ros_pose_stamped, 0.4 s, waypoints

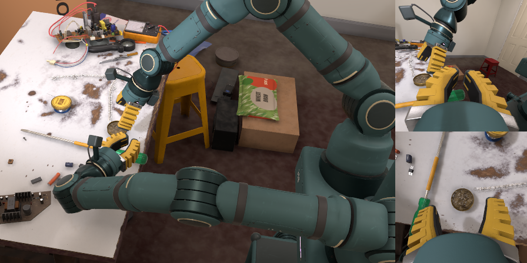R 667 -228 64, 43 13 -89, 28 -96 0, 71. L 617 -86 105, -42 -91 0, -91 42 0, 12. Camera 425 721 965, 2 -72 -70, -99 -13 10
right_pose: {position: {x: 0.6669, y: -0.2280, z: 0.0643}, orientation: {x: -0.964, y: -0.136, z: -0.228, w: 0.034}}
right_gripper: {position: 0.0710}
left_pose: {position: {x: 0.6174, y: -0.0861, z: 0.1046}, orientation: {x: 0.380, y: -0.597, z: 0.380, w: 0.596}}
left_gripper: {position: 0.0115}

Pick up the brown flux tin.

right_pose: {position: {x: 0.6891, y: -0.2238, z: 0.0177}, orientation: {x: -0.964, y: -0.133, z: -0.227, w: 0.029}}
right_gripper: {position: 0.0700}
left_pose: {position: {x: 0.6176, y: -0.0856, z: 0.1046}, orientation: {x: 0.381, y: -0.596, z: 0.380, w: 0.596}}
left_gripper: {position: 0.0097}
